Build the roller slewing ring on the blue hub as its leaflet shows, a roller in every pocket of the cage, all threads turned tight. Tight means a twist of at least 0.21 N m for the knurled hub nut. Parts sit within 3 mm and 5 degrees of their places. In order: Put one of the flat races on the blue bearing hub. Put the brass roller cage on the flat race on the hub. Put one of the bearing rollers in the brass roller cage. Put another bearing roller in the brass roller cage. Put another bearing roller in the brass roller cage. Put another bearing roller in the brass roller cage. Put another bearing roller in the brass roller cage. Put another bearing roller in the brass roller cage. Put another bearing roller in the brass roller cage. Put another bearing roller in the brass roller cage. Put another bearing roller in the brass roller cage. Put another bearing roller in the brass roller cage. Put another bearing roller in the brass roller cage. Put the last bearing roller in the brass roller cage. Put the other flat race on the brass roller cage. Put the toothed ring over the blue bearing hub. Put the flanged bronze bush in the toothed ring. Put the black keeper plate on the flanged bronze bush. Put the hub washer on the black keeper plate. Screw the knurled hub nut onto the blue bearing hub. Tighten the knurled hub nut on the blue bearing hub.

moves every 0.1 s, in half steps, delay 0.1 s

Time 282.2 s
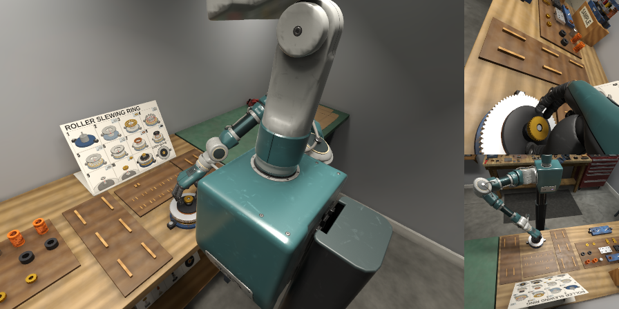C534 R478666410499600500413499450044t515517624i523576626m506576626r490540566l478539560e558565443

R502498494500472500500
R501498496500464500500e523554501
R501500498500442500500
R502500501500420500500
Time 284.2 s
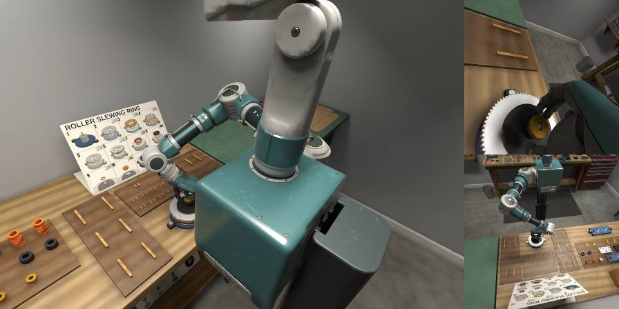C534 R478665411500600501598500518044t515517624i523576626m506576626r490540566l478539560e513575435

hold
hold
Rt500505500i500495500m501494500
Rt500511500i500489500m501488500
Rt500512500i500488500m500487500
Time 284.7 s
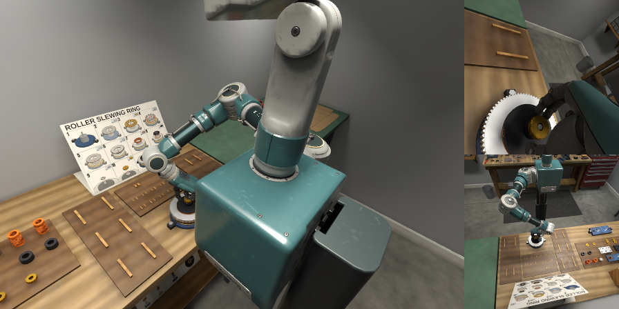C534 R478665411500600501598500518035t515522624i523572626m506571626r490540566l478539560e513575435

Rt500510500i500494500m500499499
R499498497500500500500t500500499i500498499m500496498
Rt501514496i499493498m500490496r500500498l501500498
Rt503526490i498485495m499483493r500500497
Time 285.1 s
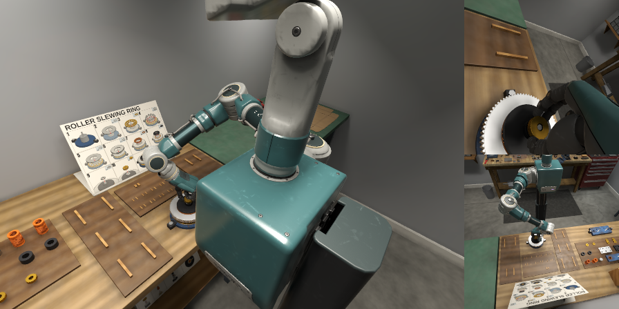C534 R478665411501600500598499517028t515526624i524567626m507569626r490540566l478539560e513575435

R499498497500508500500t504535485i498481493m499479491l501500497
R499498497500542500500t503534486i498482494r500500497l501500497
R501498496500582500500t503530489i498484495m499481493r500500497
R501500496500604500500t504533486i497482494m498479491l501501497e544520518
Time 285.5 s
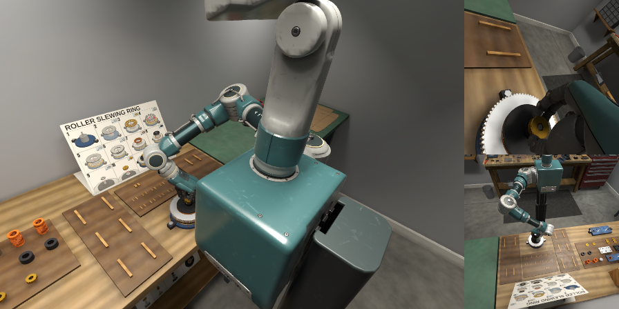C534 R478665411501600500599499489025t515528624i525566625m507568626r490540562l479539556e516577437

R501500496500610500500r500500497
R502500494500608500500l500500498e562508522
R502500494500608500500t503533486i496482494r500501497l500500498
R500500494500608500500t502530488i496484495m501482493l500500498
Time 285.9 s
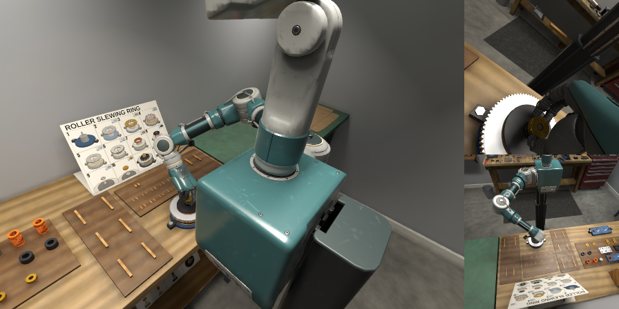C534 R478665411501600500563499422024t517528624i525565625m504567625r490540559l479540553e529579441

R500500494499608502500t502533486i496482494m501481492r500501498l500501498e595506518
R500500494499608502500r500501498
R500500494500608500500l500501499e596494508
R500500494500608500500t501534486r499501499l500501499
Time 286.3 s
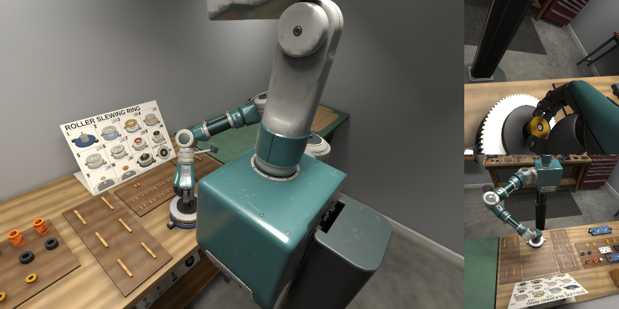C534 R479665411500600499490500400024t516527624i524565625m505566625r490541557l479541551e548580444

R499500496500604500500e587486498
R499500496500592500500
R499500496502580501500i497484494r500502499e547476496
R499500497502572501500
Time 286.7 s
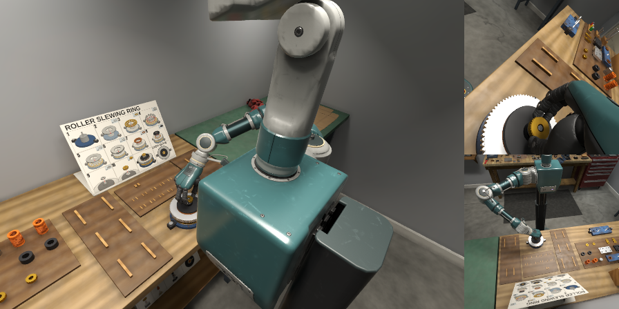C534 R479666410500600500431500428024t514527624i524564625m505567626r490542556l478541551e562576443

R499500497499562502500
R499500496497552501500e513486498
R499500496498546499500e526512498
R499500496500544500500
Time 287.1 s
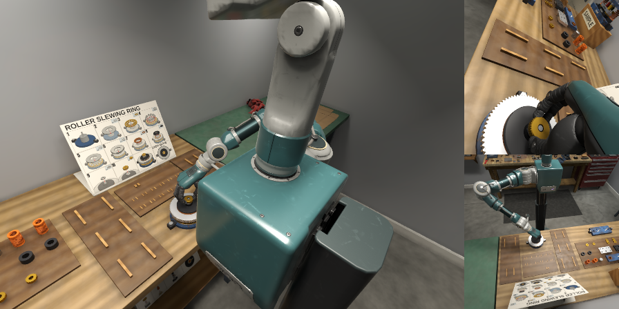C534 R479666410499600499409499460024t513526624i523564625m505567626r490543555l478541551e566573442

R499500496502548501500e544552489
R499500496501558498500t506535486
R501500498501566498500
R501500498500572500500
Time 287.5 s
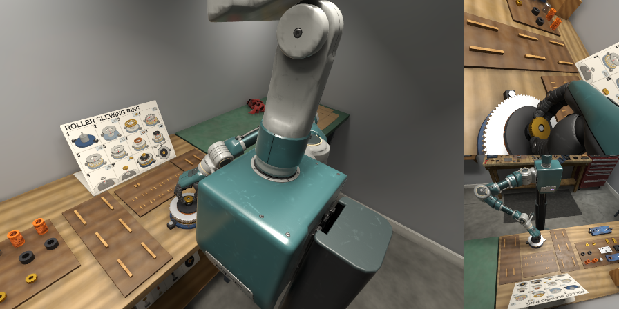C534 R478666410500600500400500498024t512527624i523564625m505567626r490543555l478541551e572583440

R501500498502586501500
R499500497503600499500
R499500497500608500500
R501500498500610500500e411560495
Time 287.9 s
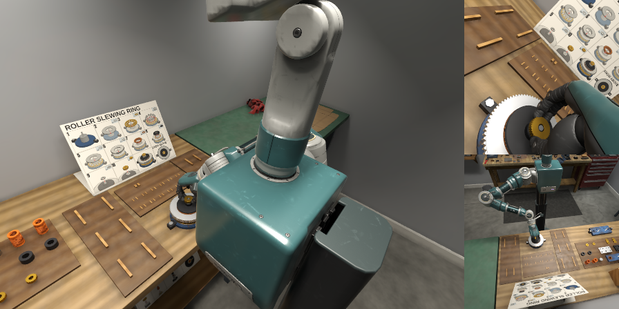C534 R478665410499600500420499560024t511527624i523565625m505568626r490543555l478541551e565595440

R501500498501612498500
R502500501501604498500t510534486i498483494m500479491
R504498499501568498500
Rt516534486i497486495e474508496
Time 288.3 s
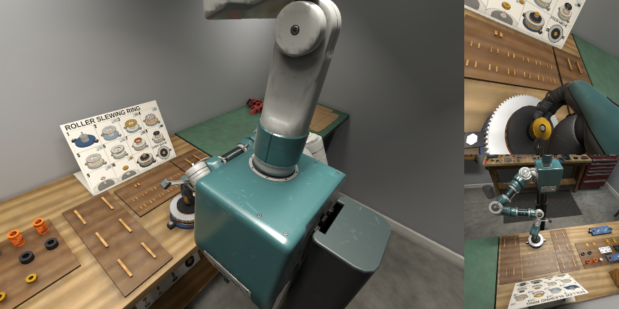C534 R477665410498600500474499596023t505528623i525562624m508569626r490543555l478541551e549607437

hold
Rt518533486
Rt515526492i497490497m498483494
Rt505509498i499496499m499494498
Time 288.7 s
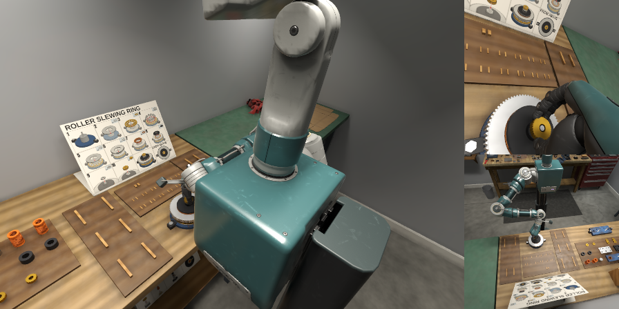C534 R477665410498600501475499597023t511528623i524563625m508569626r490543555l478541551e548606437

Rt494500499i501500500m500500499
R507500498501502498500t494499499i500501499m500501499
Rt495498500i500501500m500501500
Rt498498500i499501500m500501500
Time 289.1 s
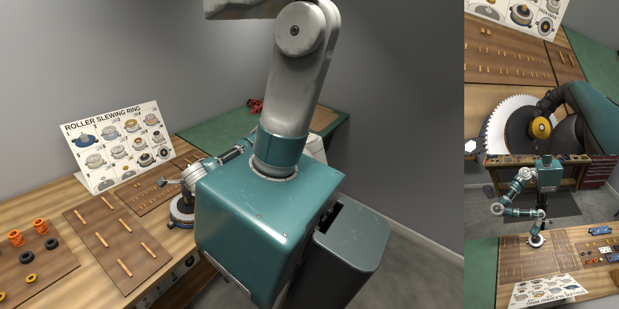C534 R477665410498600501477499597028t507526623i525566625m509572626r490543555l478541551e548606437

Rt500494500i499504500m500504500r500499501l500499501
Rt505492500i499509499m499506499r500499502l501498503
R501500498t507493501i499510499m498504499r500498506l501498505
Ri499508500m498501499r500499504
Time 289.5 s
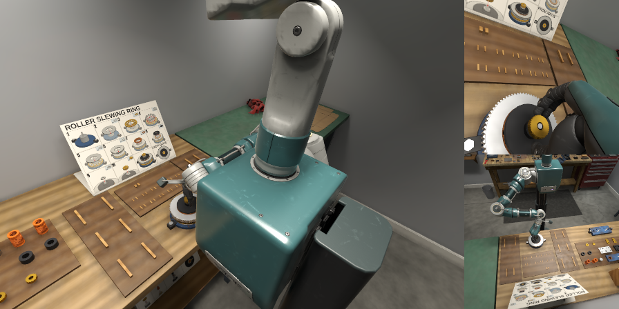C534 R478665410499600501477499597042t510519623i524574625m508577625r490542558l479539553e548606437

Rt504499501i499502501r500498507
Rr500499505l500501503
Rt502501500i500498500l500500504
Rr500500502
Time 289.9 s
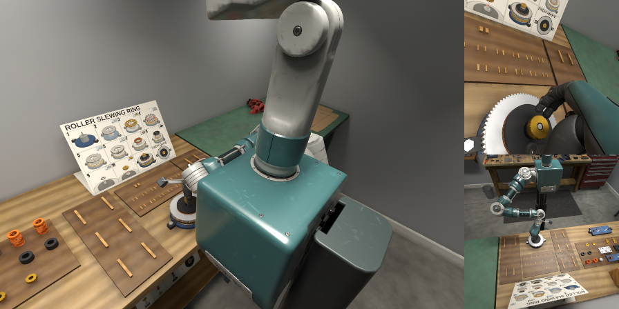C534 R478665410499600501477499597044t514518624i523577626m506576625r490540565l479540558e548606437

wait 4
R501500498
hold
hold
hold
R499498497t500505500i500495500m500495500
Rt500511500i500489500m500489500
R499498496t500511500i500489500m500488500
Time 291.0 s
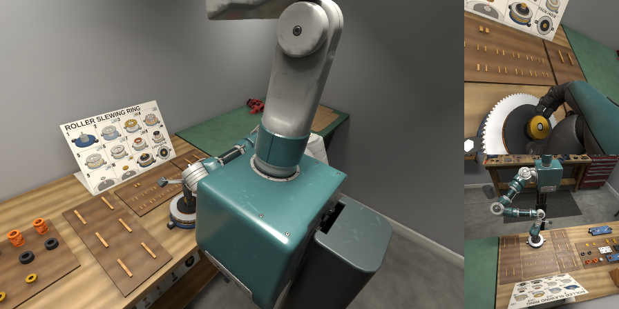C534 R478665410499600501476499597039t515520624i524573625m506574625r490540566l478539559e548606437

R499498496501500498500t500504500i500495500m500496500
Rt501508498i499498499m500496498r500500499l500500499
Rt502522493i498491497m499490495r500500497l501500497
Rt504534486i498485495m499484493
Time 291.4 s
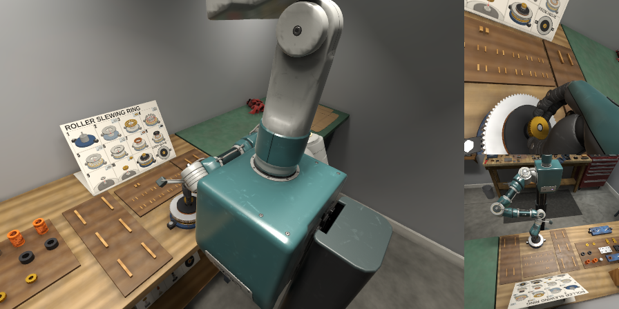C534 R478665410500600501476499597027t515526624i524567625m506569625r490540565l478539559e547606437

R501498498502504501500r500500497
R501498498502528501500t504533486i498482494m500481492r500500497l501501498
R500498500500552500500l501500498
R500498500500566500500r500500497l500500498e449510490
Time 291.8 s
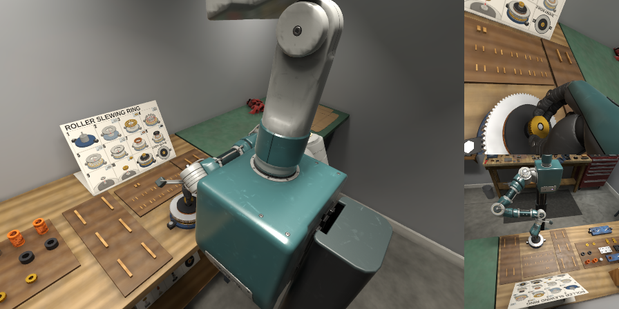C534 R477665410500600501488499599024t513528624i524566625m507569625r490540562l479540556e543610436

R503498499500564500500t508534486i497485495r500500497l500500498e434466504
R504498499501542498500e451458509
R507498498501518498500t513534486m497479492r500501497l500501498
hold
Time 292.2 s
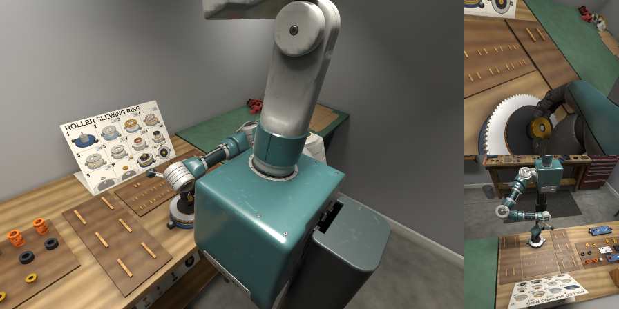C534 R477665410500600501523499597023t507528623i524563624m508570625r490540559l479540553e534605436

Rt515534486i497488496m497479491l500501498
R505498497t512526491i498491497m498484494
Rt504509498i499497499m500495498l500500501
Rt499500500i500501500m501501500r500500501
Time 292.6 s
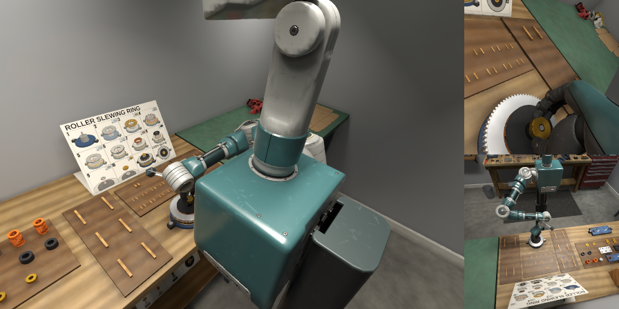C534 R477665410500600501524499597024t509528624i525564625m506569625r490541557l478541551e534605436

Rt499499500m501502500
R503498497500502500500t499499500i499501500m501502500
Rt499499500i499501500m500503500
R501500496t501494500i500505500m500505500r500500501l500499501
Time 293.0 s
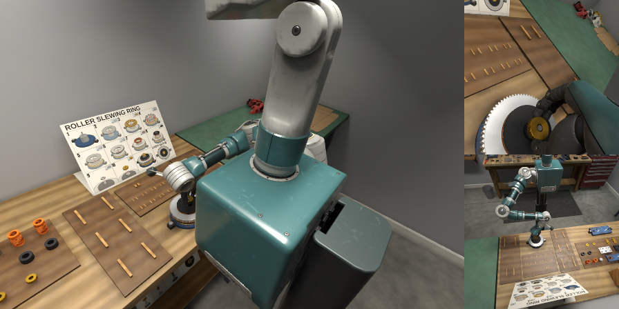C534 R478665411500600501525499597030t508524624i525567625m508572625r491541558l478541553e534605436

Rt504491500i499510500m499507500r500498503l500500502
Rt506493500i499510500m499504500r500499506l500500503
Rt505497500i499505500m499500500l500500503
Rt503500500l500500503
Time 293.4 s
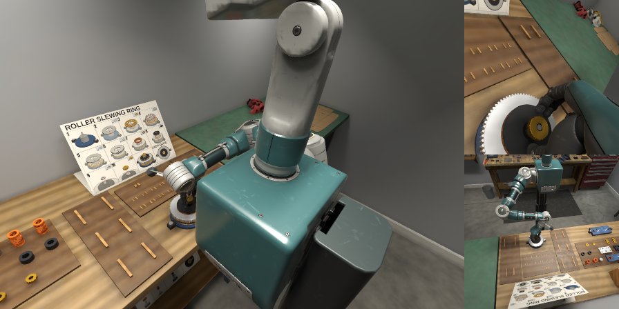C534 R478665410500600501525499597045t513517624i524577625m507577625r491539563l478540556e534605436

Rr500500502
Rr500501502l501499503
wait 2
R501472498t501494500i500506500m500506500e493468510
R503442499t501489500i500511500m500512500e488438519
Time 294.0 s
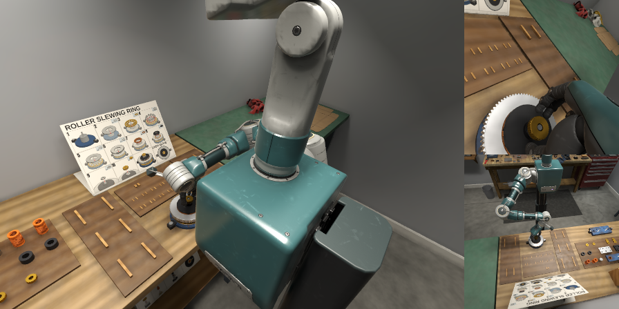C534 R478665410500600501525499597044t514517624i524576625m506576625r491540566l479539559e533603437

R511422510t500488500i500512500m500513500e503422524
R527420521e527420526
R548428541t500496500e557408527
R563440552e582402524
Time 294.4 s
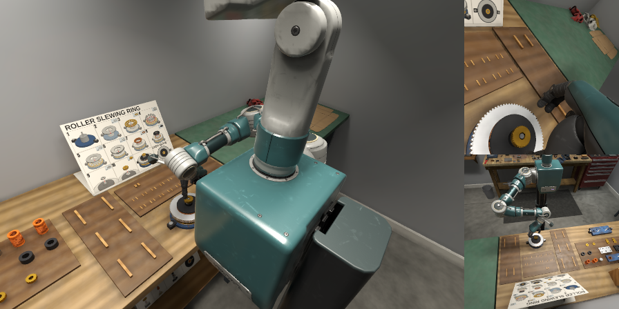C534 R481650414500600501525499597069t515505624i524588625m506589625r491540566l479539559e538586442

R560456549e587428515
R545468536e570464504
R522482517e540488500
Re516494501
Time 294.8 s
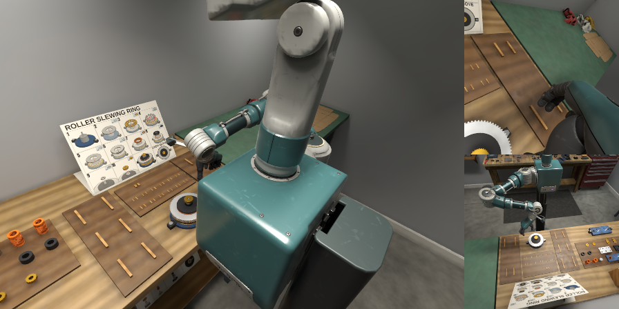C534 R493641424500600501525499597070t515504624i524589625m506589625r491540566l479539559e552576444

R499500497
hold
hold
hold
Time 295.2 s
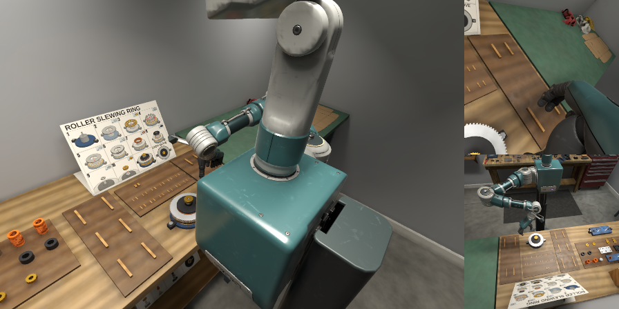C534 R492641424500600501525499597070t515504624i524589625m506589625r491540566l479539559e552575444

hold
hold
hold
hold
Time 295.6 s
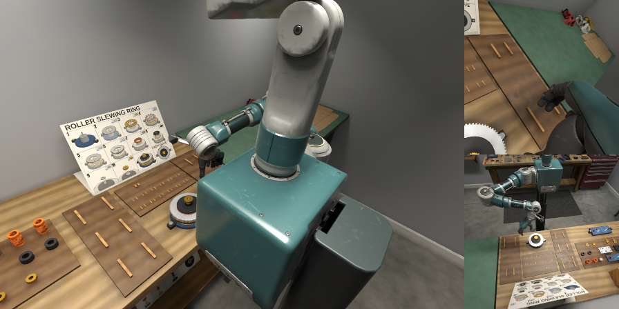C534 R493641424500600501525499597070t515504624i524589625m506589625r491540566l479539559e552575444

hold
hold
hold
hold
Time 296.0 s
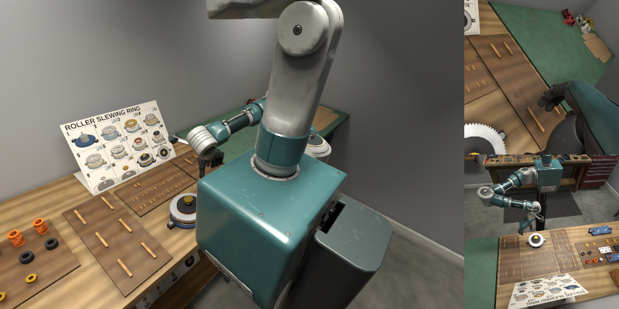C534 R493641424500600501525499597070t515504624i524589625m506589625r491540566l479539559e552575444

done
